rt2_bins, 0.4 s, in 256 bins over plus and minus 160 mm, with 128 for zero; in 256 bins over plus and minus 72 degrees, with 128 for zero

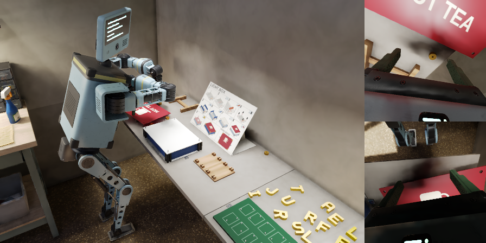R 227 69 937, -11 -2 -99, -15 99 -1, 108. L 495 128 947, 10 3 -99, -35 94 -1, 108. Base. Camera -345 -1526 1842, 46 73 -51, 85 -53 1

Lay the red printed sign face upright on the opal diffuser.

0 125 129 126 128 128 129 5 118 118 119 130 127 111 4 128 128 128
